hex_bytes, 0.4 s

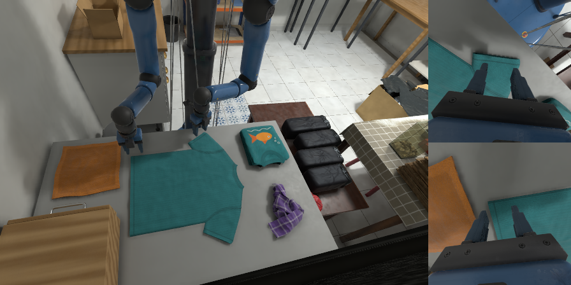R -278 832 537, 0 100 0, 98 0 22, 48. L 12 829 673, 0 100 -1, 74 0 67, 48. Base. Camera 900, 8 81 59, 99 -10 0

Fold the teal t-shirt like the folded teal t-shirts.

7F481E80D80880E7FE7D48118268187F18187E87E0800800800
